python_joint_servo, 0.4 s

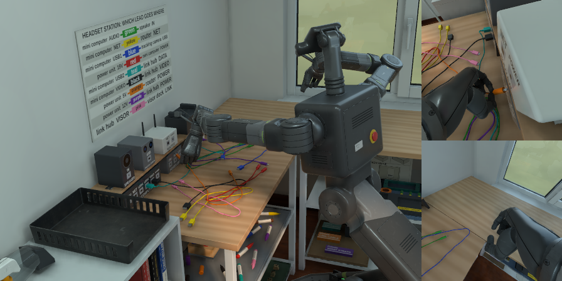R joints 135 81 -97 141 -108 102 -61, 398 -337 267, 35 21 -91, 52 -86 0, 6, tips 17 32 107, 18 62 108, 7 43 74, -10 40 66, -21 39 60. L joints 91 3 -94 41 -117 96 -10, 677 139 32, 46 -2 -89, 49 -83 27, 0, tips 15 -38 106, 20 -52 109, 7 -44 67, -10 -42 60, -22 -41 54. Torso joints 190. Base. Camera -742 1426 907, 64 -66 -38, -73 -68 -6
right.servo_j([2.361, 1.417, -1.699, 2.455, -1.884, 1.777, -1.062])
right.gripper.move(0.006)
right.move_thumb(0.017, 0.032, 0.107)
right.move_index(0.018, 0.062, 0.108)
right.move_middle(0.007, 0.043, 0.074)
right.move_ring(-0.010, 0.040, 0.066)
right.move_little(-0.021, 0.039, 0.060)
left.servo_j([1.587, 0.052, -1.643, 0.717, -2.043, 1.672, -0.174])
left.gripper.move(0.000)
left.move_thumb(0.015, -0.038, 0.106)
left.move_index(0.020, -0.052, 0.109)
left.move_middle(0.007, -0.044, 0.067)
left.move_ring(-0.010, -0.042, 0.060)
left.move_little(-0.022, -0.041, 0.054)
torso.move(0.190)
base.move(0.000, 0.000, 0.000)

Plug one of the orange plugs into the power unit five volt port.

right.gripper.move(0.007)
right.move_thumb(0.018, 0.031, 0.106)
left.servo_j([1.588, 0.081, -1.641, 0.796, -2.039, 1.696, -0.130])
left.move_thumb(0.019, -0.051, 0.099)
left.move_index(0.022, -0.039, 0.100)
left.move_middle(0.007, -0.045, 0.065)
left.move_ring(-0.010, -0.043, 0.058)
left.move_little(-0.021, -0.041, 0.052)
